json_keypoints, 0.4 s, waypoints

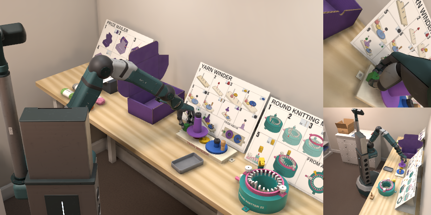R 329 -517 51, -10 -7 -99, 58 -81 0, 20, tips 16 27 124, 21 60 125, 4 63 125. Base. Camera -1578 -364 1313, 85 -2 -52, -2 -100 0
{"arm": {"points": [340.6, -508.9, 170.3, 317.1, -500.8, 51.2, 340.3, -533.1, 51.1], "thumb": [15.6, 26.8, 124.0], "index": [21.2, 60.2, 125.3], "middle": [4.3, 62.8, 124.8]}, "base": [0.0, 0.0, 0.000]}

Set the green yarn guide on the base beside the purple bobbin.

{"arm": {"points": [340.5, -508.8, 170.4, 311.8, -493.3, 51.4, 345.7, -540.4, 51.2], "thumb": [15.1, 15.1, 124.2], "index": [21.3, 76.2, 125.6], "middle": [4.3, 75.5, 125.0]}}
